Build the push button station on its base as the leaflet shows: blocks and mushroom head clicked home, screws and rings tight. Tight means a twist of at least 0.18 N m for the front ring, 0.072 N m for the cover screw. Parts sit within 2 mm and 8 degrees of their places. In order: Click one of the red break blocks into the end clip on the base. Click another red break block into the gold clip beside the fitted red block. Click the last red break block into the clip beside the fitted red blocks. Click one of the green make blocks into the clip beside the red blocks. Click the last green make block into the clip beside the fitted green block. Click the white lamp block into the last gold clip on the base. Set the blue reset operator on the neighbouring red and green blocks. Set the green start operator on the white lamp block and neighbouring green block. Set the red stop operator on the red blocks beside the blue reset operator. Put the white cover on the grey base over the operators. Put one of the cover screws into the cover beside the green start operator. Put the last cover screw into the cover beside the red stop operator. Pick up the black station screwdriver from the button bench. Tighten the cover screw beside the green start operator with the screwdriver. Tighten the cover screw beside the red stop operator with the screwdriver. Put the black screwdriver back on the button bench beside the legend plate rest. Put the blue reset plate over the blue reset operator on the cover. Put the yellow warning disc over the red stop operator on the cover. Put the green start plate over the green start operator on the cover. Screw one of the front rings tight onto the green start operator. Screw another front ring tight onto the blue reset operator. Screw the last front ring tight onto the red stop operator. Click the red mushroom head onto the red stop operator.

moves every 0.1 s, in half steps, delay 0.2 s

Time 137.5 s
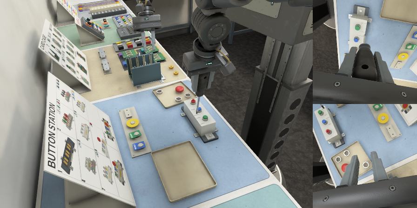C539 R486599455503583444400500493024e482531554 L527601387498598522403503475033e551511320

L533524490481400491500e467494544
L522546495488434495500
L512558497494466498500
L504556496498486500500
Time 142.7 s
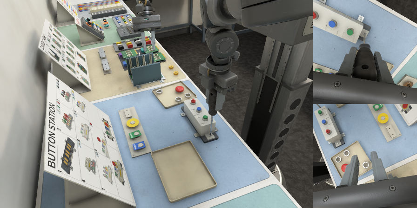C539 R486599455503583445400500493024e482531554 L538616384500600500559500419033e541520330

L498500502500380500500e496494506
L498500502500380500500
L498500500500380500500
L500500500500380500500e500498500
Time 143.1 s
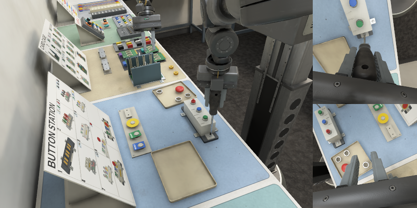C539 R486599455503583444400500493024e482531554 L538616384500600500598500480033e540519330

L500500500500380500500
L498498500500382500500
L498498500500380500500e500496500
L498500498500378500500
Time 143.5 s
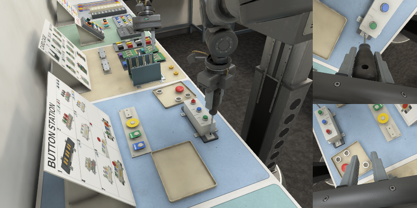C539 R486599455503583445400500493024e482531554 L537616384500600500573500568033e540519331

L500500498500380500500
L500500498500380500500e500496502
L500500498500380500500
L500500498500380500500
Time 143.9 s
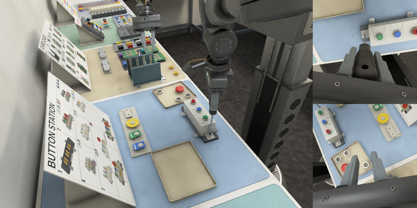C539 R486599455503583444400500493024e482531554 L537616384500600500498500600033e540519330

L500498498500380500500
L500498498500380500500
L502500498500380498500e500496502
L502500498500380498500
